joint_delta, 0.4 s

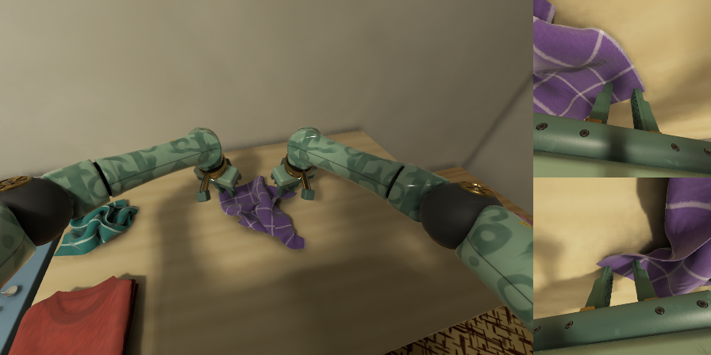R joints 84 10 -81 55 90 -80 41, 674 -58 796, 27 14 -95, -46 89 0, 29. L joints 87 20 -87 64 93 -77 45, 670 117 796, 28 -12 -95, 40 92 0, 28. Torso joints 241. Base. Head 0 42. Camera 192 0 1281, 74 0 -67, 0 -100 0

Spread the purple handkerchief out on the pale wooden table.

R498499500497499502498497 L498498500496498503497495 B500500500
